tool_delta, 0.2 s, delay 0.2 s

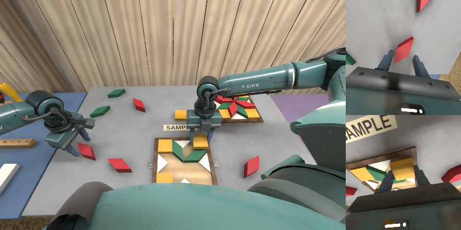R 102 483 313, -1 98 -21, 100 1 2, 53. L -330 479 281, -1 100 1, -24 0 -97, 53. Base. Head -26 48. Camera 541, 0 74 67, 100 0 0

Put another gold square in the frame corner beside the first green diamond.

R502500507499500500490 L500499509 B500500500
